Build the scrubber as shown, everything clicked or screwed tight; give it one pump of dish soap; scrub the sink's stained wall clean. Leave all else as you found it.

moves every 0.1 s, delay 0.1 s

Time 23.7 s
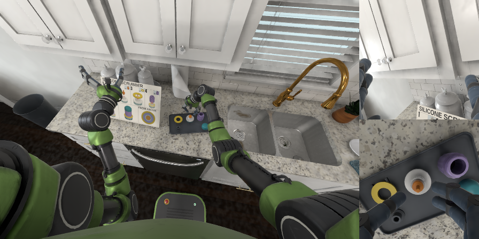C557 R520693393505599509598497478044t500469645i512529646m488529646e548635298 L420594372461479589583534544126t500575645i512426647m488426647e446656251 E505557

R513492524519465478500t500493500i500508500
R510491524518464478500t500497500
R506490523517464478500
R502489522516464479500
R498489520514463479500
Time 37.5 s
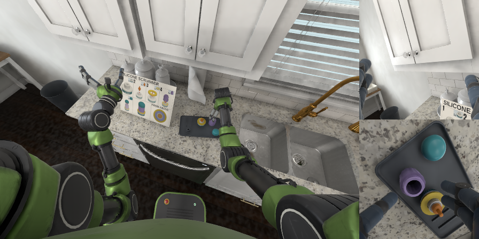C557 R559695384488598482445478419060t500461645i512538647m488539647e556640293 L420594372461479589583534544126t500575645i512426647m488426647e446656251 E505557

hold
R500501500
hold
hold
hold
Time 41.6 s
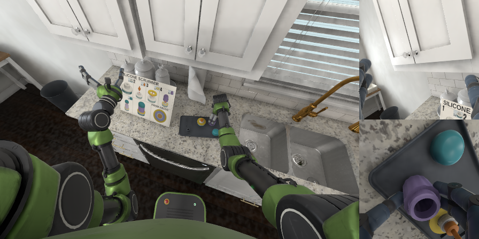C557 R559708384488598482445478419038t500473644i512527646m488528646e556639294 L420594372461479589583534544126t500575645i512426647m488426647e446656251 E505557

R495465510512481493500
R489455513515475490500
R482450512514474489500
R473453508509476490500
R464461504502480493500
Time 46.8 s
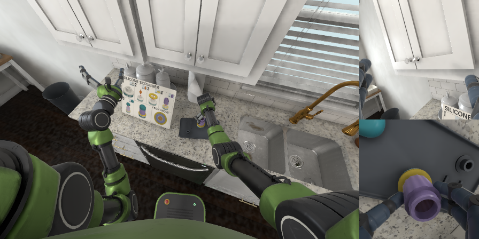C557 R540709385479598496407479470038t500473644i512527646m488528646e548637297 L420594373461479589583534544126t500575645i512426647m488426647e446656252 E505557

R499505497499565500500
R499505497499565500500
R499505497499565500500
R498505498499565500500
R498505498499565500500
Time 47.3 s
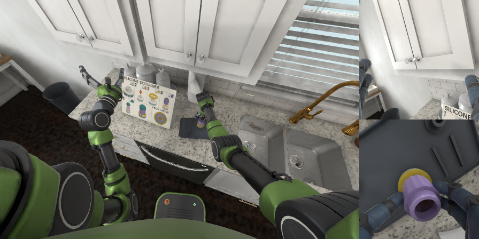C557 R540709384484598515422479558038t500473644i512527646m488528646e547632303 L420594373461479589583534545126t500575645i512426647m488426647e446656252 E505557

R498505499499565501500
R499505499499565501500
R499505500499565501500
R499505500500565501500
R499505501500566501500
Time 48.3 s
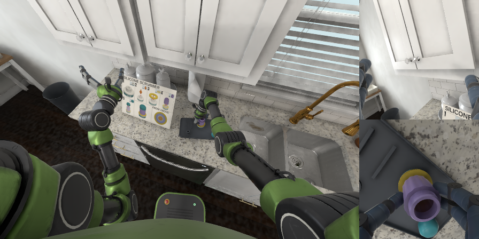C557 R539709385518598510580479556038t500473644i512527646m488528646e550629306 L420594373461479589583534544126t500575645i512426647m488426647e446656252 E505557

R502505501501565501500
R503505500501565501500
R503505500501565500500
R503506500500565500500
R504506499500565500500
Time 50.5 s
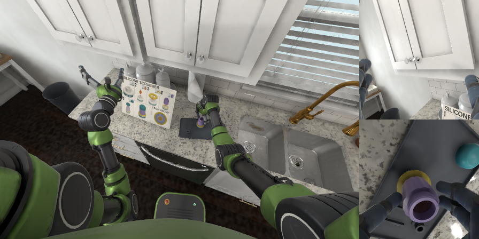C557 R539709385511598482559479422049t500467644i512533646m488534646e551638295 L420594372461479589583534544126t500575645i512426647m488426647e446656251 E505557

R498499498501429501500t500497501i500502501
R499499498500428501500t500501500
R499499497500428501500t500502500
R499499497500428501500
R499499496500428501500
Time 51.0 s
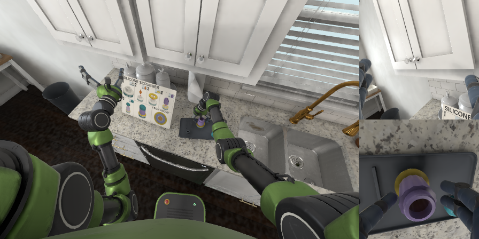C557 R539709384521598501597479510060t500461645i512538647m488537646e551634301 L420594372461479589583534544126t500575645i512426647m488426647e446656251 E505557

R500499496499428500500
R501499496499428500500
R501499497499428500500
R501499497499428500500
R502499497499428500500
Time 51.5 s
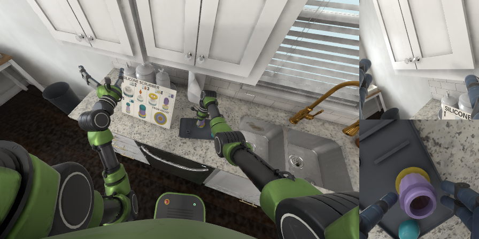C557 R539709384509598519538479590059t500461645i512538647m488537646e550629305 L420594372461479589583534544126t500575645i512426647m488426647e446656251 E505557

R502498497500428500500
R503498497500428499500
R503499498500428499500
R503499498500428499500
R502499499500427499500
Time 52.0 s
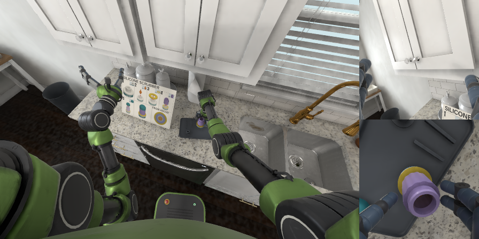C557 R540709384488598518440478577059t500461645i512538647m488537646e547630304 L420594372461479589583534544126t500575645i512426647m488426647e446656251 E505557

R502499500500427499500
R502500500500428499500
R502499501500428499500
R501499500501428499500
R501499501501428499500
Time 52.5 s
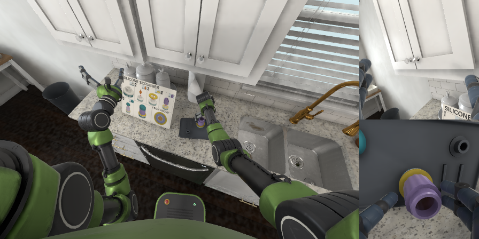C557 R540709384479598497404478485059t500461645i512538647m488537646e548635298 L420594372461479589583534544126t500575645i512426647m488426647e446656251 E505557

R501500500501428500500
R500499501501428500500
R500499501502432500500
R500499502502452500500
R501499501502474500500
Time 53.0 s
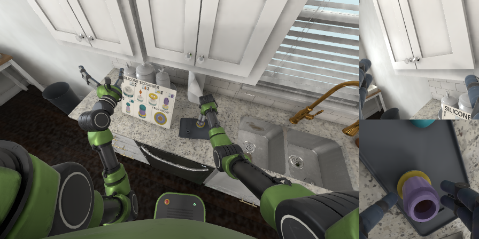C557 R540709384491598480466478408059t500461645i512538647m488537646e549638294 L420594372461479589583534544126t500575645i512426647m488426647e446656251 E505557

hold
hold
hold
hold
Rt500505500i500495499m500495500
hold
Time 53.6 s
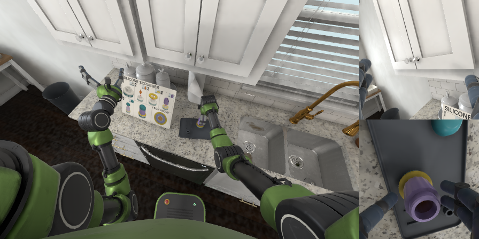C557 R540709385496598480488480403059t500461645i512538647m488537646e550639293 L420594372461479589583534544126t500575645i512426647m488426647e446656251 E505557

Rt500505500i500495500m500495500
Rt500505500i500495500m500495500
Rt500505500m500495500
Rt500505500i500495500m500495500
Rt500505500i500495500m500501500
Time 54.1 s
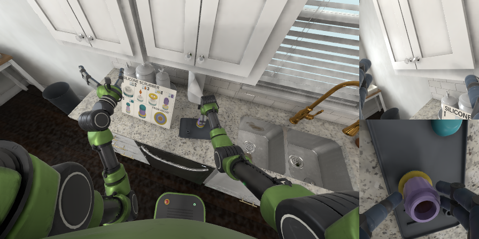C557 R540709385496598480488480403045t500468645i512531646m488531646e550639293 L420594372461479589583534544126t500575645i512426647m488426647e446656251 E505557

Rt500502500
Rt500499500i500495500
Rt500506498i500495499m500493499
Rt500520493i500486496m500483496
Rt500531487i500477492m500475493
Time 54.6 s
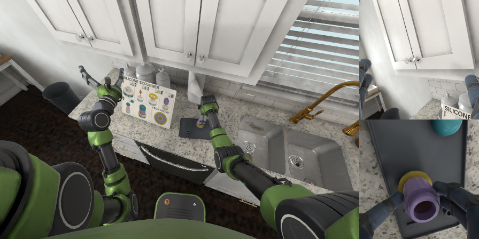C557 R540709385496598480488480403041t500471645i512527647m488531646e550639293 L420594372461479589583534544126t500575645i512426647m488426647e446656251 E505557

Rt500533486i500475491m500474492
R500500499i500475491m500473491
R500502498
R500504498t500530487
R501505498500507500500i500474491
R501505498499519500500
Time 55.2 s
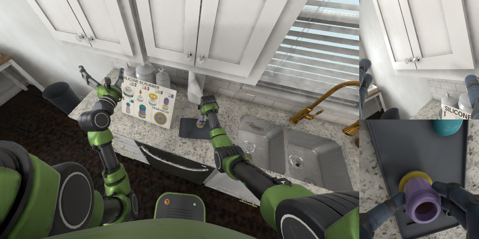C557 R540709385496598480488480403036t500475644i512526646m488530646e550639293 L420594372461479589583534544126t500575645i512426647m488426647e446656251 E505557

R501505498499535500500
R501505497499549500500
R502505497500559500500
R501505497500564500500
R501505497500566499500
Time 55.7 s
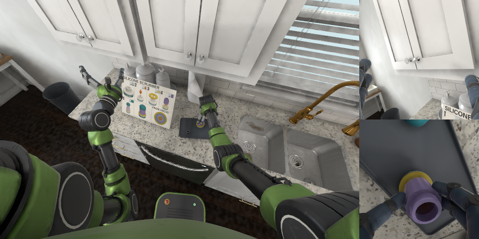C557 R540709385486598484442479421036t500475644i512526646m488530646e549638295 L420594373461479589583534544126t500575645i512426647m488426647e446656252 E505557

R501505498500566499500
R500505498500566499500
R500505498499566499500
R501506498499566499500
R501506499499566500500
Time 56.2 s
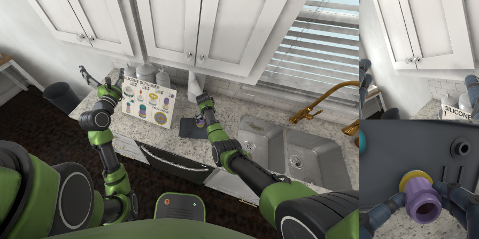C557 R540709385479598503402479502036t500475643i512526646m488531646e548635300 L420594373461479589583534545126t500575645i512426647m488426647e446656253 E505557

R501506498499566500500
R502506499499566500500
R502506498498566500500
R502505496498566500500
R502505496498567500500
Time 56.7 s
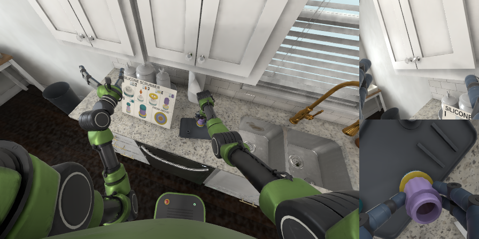C557 R539709385489598519445478581036t500476643i512526646m488531646e548629306 L420594373461479589583534544126t500575645i512426647m488426647e446656252 E505557

R503506496498567500500
R503506496498566500500
R503506496498566500500
R503506496498566501500
R503507495499567501500
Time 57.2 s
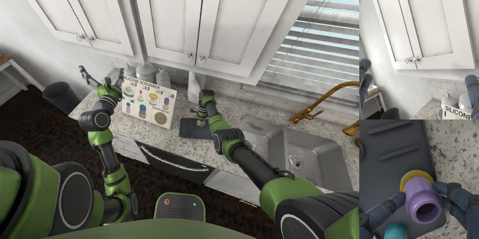C557 R539709386509597520535478591036t500476643i512526646m488531646e549627307 L420594373461479589583534544126t500575645i512426647m488426647e446656251 E505557

R501506495499566502500
R499505495499566502500
R499506496499566502500
R499506496499566501500
R500506496499566502500
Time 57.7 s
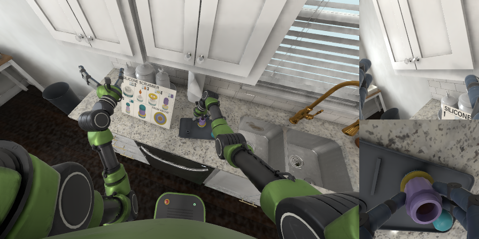C557 R539709386521598505595478523036t500476643i512526646m488531646e551631303 L420594372461479589583534544126t500575645i512426647m488426647e445656251 E505557

R500507495499566502500
R500507495500566502500
R500507495500566501500
R499507495500560501500
R498507495500550502500
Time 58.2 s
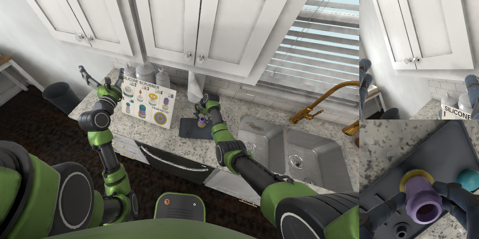C557 R540709386516598485573479435036t500476643i512526646m488531646e551636298 L420594372461479589583534544126t500575645i512426647m488426647e445656251 E505557

R498507495500535502500
R497508495500520501500
R497508496
hold
hold
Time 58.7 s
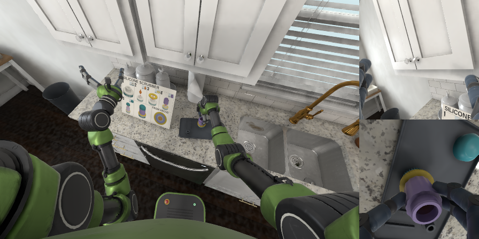C557 R540709386506598481534480408036t500476643i512526646m488531646e551638296 L420594373461479589583534544126t500575645i512426647m488426647e445656252 E505557

hold
R496505495t500515495i500487497m500485497
R496503495t500499500i500499500m500499500
R497501495t500499500i500501500m500501500
R497500496500498501500t500498500i500502500m500502500
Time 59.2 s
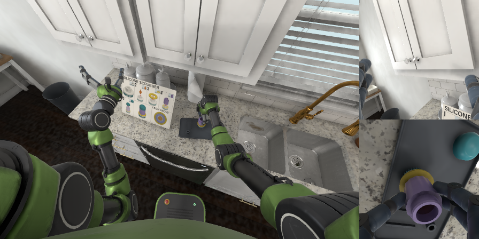C557 R540709386506598481534480408038t500475643i512527646m488532646e551638296 L420594373461479589583534544126t500575645i512426647m488426647e445656252 E505557

R498499497500486500500t500497500i500503500m500503500
R498499497500470500500t500491501i500508500m500507500
R499499497500453500500t500489501i500509500m500507500
R499499497500440500500t500491501i500506500m500503500
R499498498500432501500t500496501m500499500
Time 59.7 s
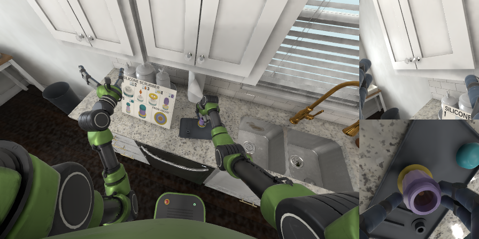C557 R539709385512598482559479422054t500466644i512535646m488538646e551638295 L420594372461479589583534544126t500575645i512426647m488426647e446656251 E505557

R498499498500429501500
R498499498500428501500
R498499497500427501500
R499499497500427501500
R500499496499428501500
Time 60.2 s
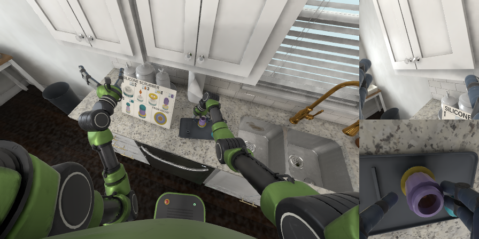C557 R539709384521598501597479510058t500462645i512537646m488538646e551633301 L420594372461479589583534544126t500575645i512426647m488426647e446656251 E505557

R500499496499428500500
R501499496499428500500
R501499497499428500500
R502499497499428500500
R502498497499428500500
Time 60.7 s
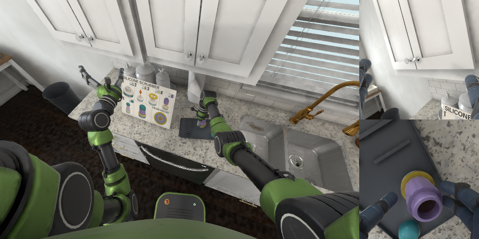C557 R539709384510598519538479590058t500462645i512537646m488537646e549629306 L420594372461479589583534544126t500575645i512426647m488426647e446656251 E505557

R502498497499428500500
R502499497500428500500
R502499498500428499500
R503499499500428499500
R503499499500428499500
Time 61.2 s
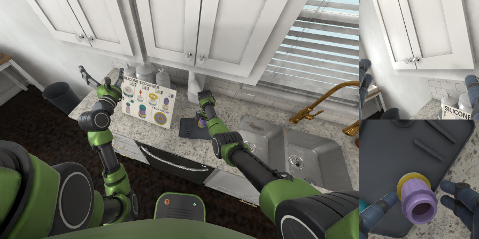C557 R540709384488598518440478577058t500462645i512537646m488537646e547630304 L420594372461479589583534544126t500575645i512426647m488426647e446656251 E505557

R503499500500428499500
R502500500500428499500
R501499500500427499500
R501499500501427499500
R501499501501428500500
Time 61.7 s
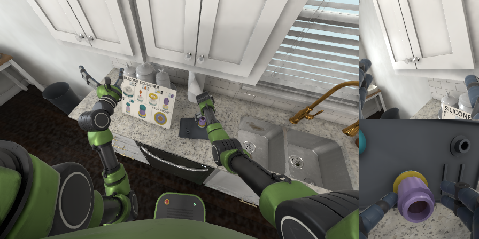C557 R540709384479598498404479485059t500461645i512537646m488537646e547635298 L420594372461479589583534544126t500575645i512426647m488426647e446656251 E505557

R501500501501428500500
R500499501501428500500
R499500501502432500500
R500499501502452500500
hold
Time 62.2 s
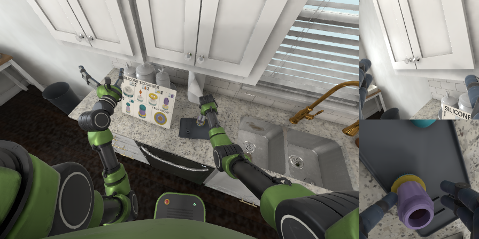C557 R540709384491598480466478408059t500461645i512537646m488537646e549638294 L420594372461479589583534544126t500575645i512426647m488426647e446656251 E505557

R501499499501491500500
Rt500500501
hold
hold
hold
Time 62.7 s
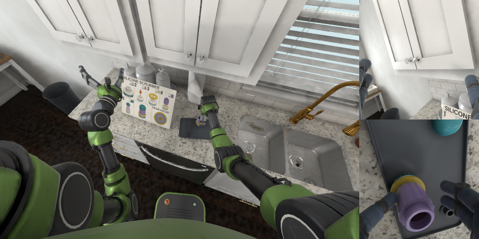C557 R540709385496598480488480403059t500461646i512537646m488537646e550639293 L420594372461479589583534544126t500575645i512426647m488426647e446656251 E505557

Rt500501500
R500500500t500496499i500504500m500504500
R500500503
R499500506t500496499
R499500507
